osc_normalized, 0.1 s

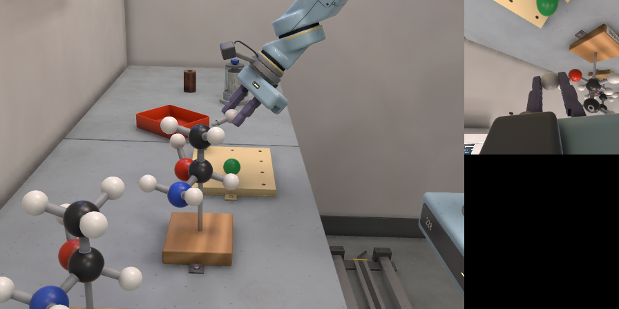R 562 -133 181, 62 11 -77, -56 75 -34, 24. Base. Camera 554 819 475, 0 -93 -37, -100 -1 3

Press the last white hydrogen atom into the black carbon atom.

[0.014, 0.099, 0.044, -0.026, 0.005, 0.109, 1.00, 0.000, 0.000, 0.000]
